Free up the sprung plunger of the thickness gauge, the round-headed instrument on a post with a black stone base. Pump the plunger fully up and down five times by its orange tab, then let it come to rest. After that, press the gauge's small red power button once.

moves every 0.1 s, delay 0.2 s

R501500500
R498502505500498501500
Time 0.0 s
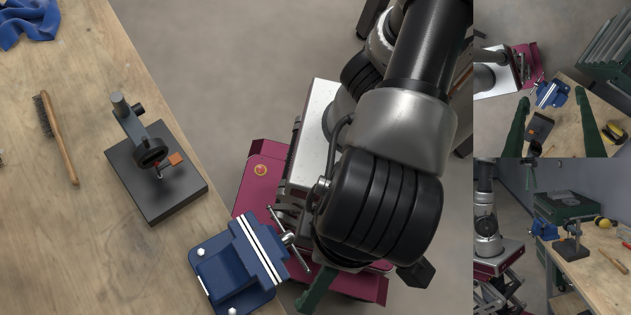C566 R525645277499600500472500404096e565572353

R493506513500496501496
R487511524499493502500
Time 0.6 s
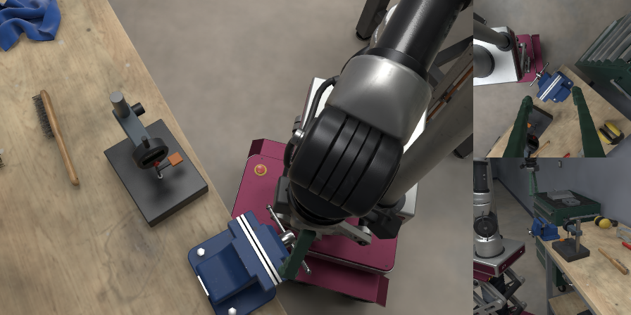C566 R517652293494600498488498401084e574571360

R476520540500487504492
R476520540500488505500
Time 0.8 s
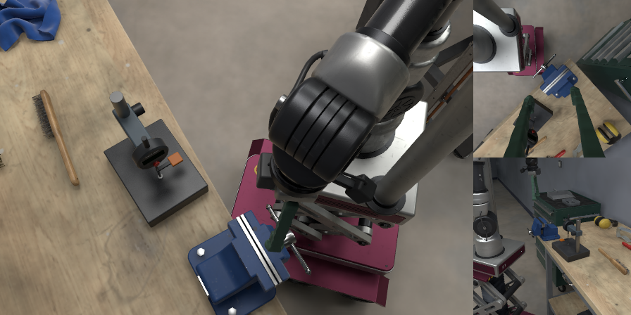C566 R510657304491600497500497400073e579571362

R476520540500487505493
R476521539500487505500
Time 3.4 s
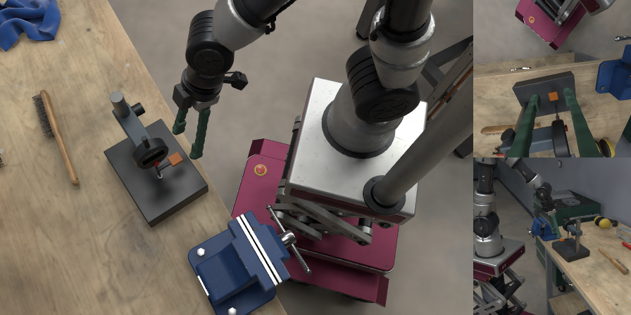C566 R474697345477596484556500417050e554573363

R490520490
R494511494
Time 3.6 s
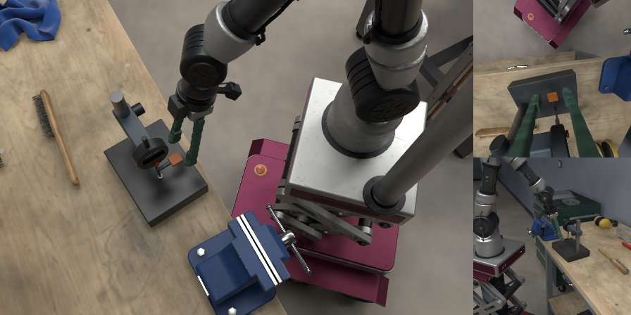C566 R470703343477596484556500417039e546575362

R498504497
R501500499500500501500
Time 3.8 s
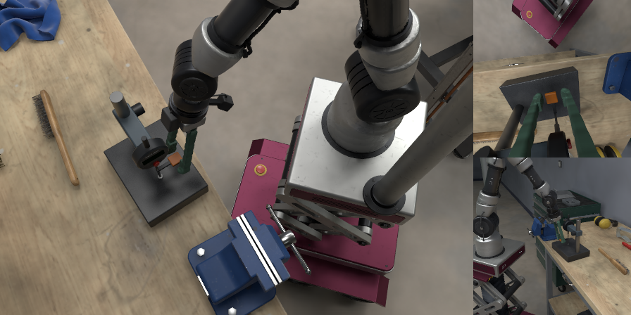C566 R468707341478596484556500417038e542576361

R502499499
R502499499500500500474
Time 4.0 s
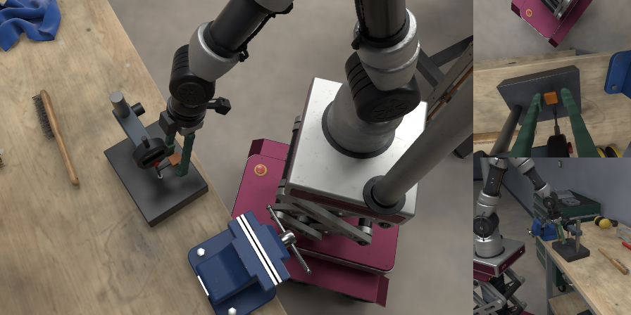C566 R468708341477596484556500417038e542577361

R501499499
hold
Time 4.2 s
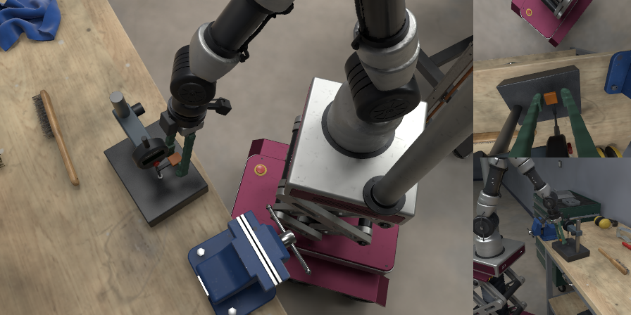C566 R468708341477596484556500417038e542577361

hold
hold
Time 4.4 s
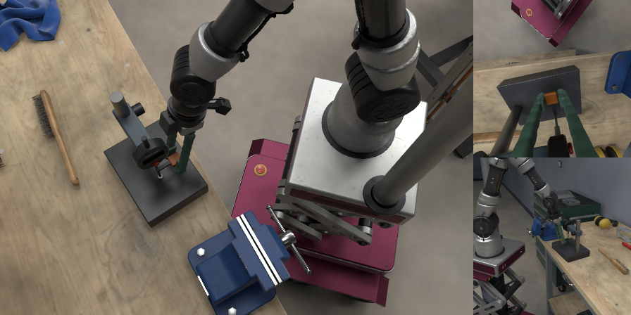C566 R467708341477596484556500417020e542577361

hold
R502492498500500501490
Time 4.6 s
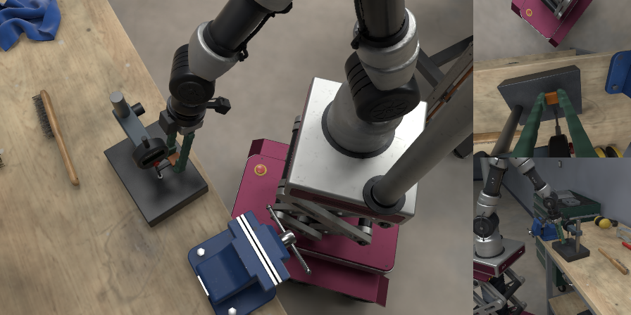C566 R467708341477596484556500417020e542577361

R502485498
R502482498
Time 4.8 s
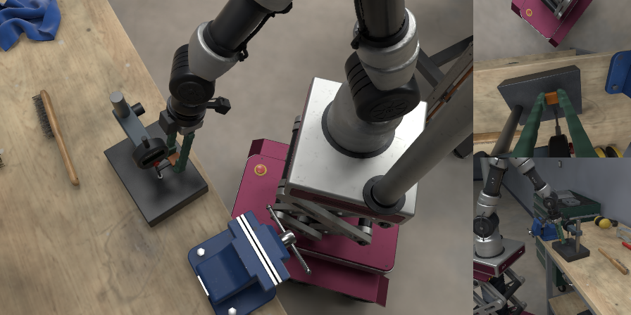C566 R467707341477596484556500417020e543576361

R502484498
R502496498
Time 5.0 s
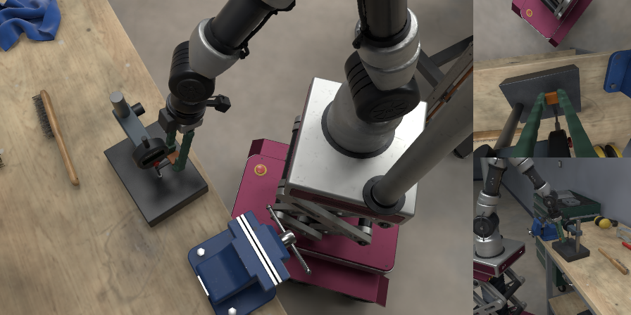C566 R468704341477596484556500417020e545575362

R502509498
R502516497
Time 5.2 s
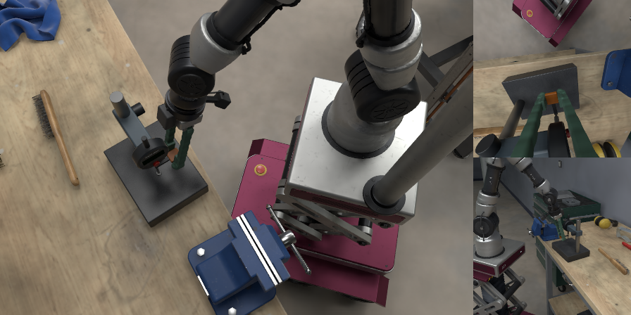C566 R468702341477596484556500417020e546575362

R502515497
R502501497
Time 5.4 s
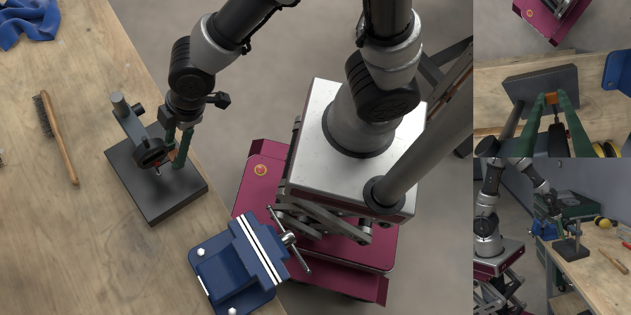C566 R468705341477596484556500417020e543576362

R502487498
R502481498
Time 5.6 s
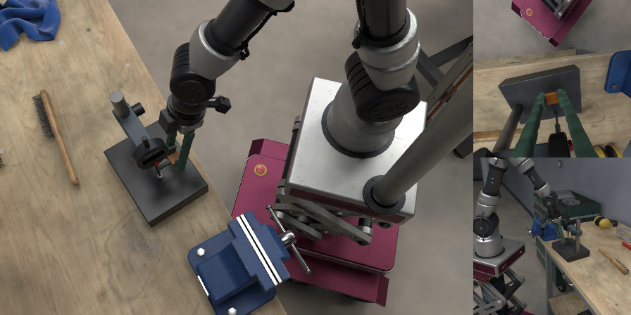C566 R467708341477596484556500417020e543576362

R502482498
R502496498
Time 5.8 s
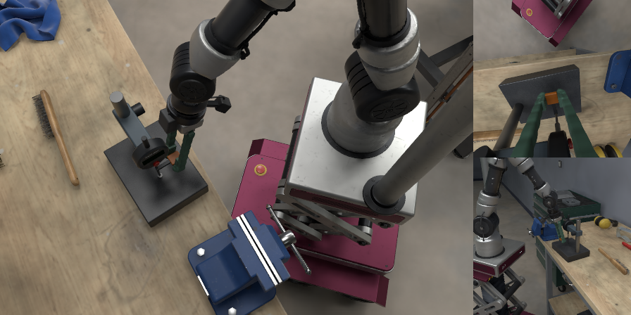C566 R467703341477596484556500417020e545575362

R502510498
R502516497
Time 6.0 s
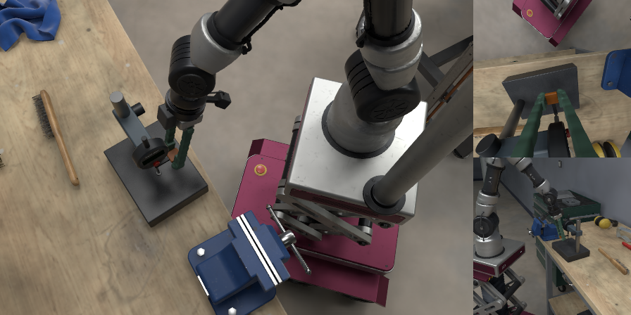C566 R468702341477596484556500417020e546575362

R502514497
R502501497
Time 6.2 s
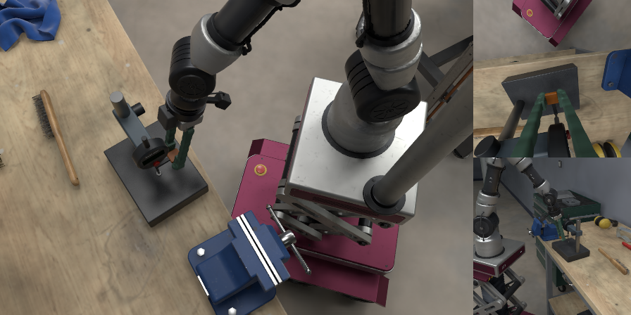C566 R468706341477596484556500417020e543576362

R502487497
R502481497
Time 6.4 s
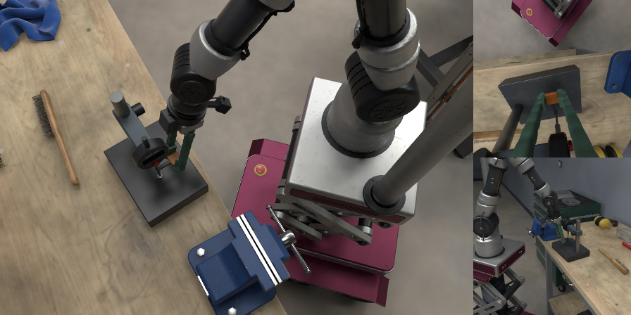C566 R468708341477596484556500417020e542576362

R502483497
R502495497500500500500
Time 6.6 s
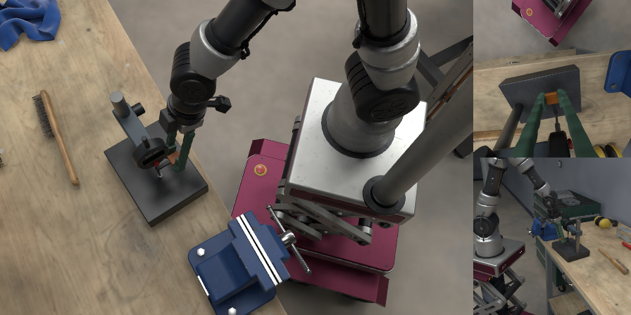C566 R468703341477596484556500417020e545575362

R502509497
R502517497
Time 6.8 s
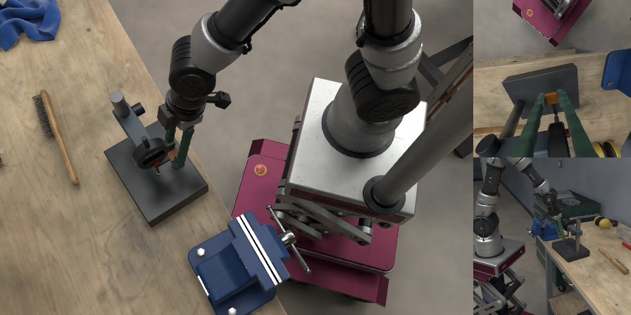C566 R468701341477596484556500417020e546575362

R502515497
R502501497
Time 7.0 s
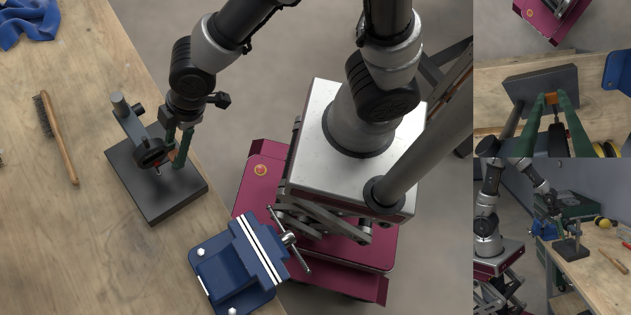C566 R468705341477596484556500417020e543576362

R502488497
R502481497
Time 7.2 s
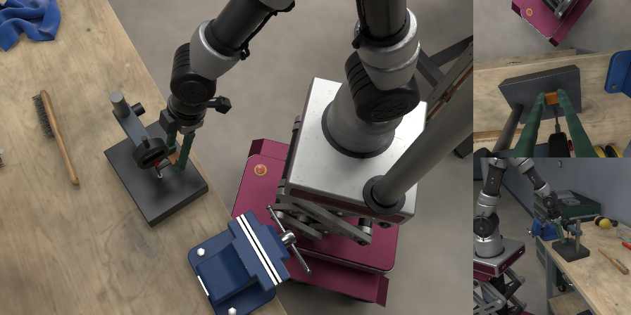C566 R468708341477596484556500417020e542576362

R502482497
R502495497
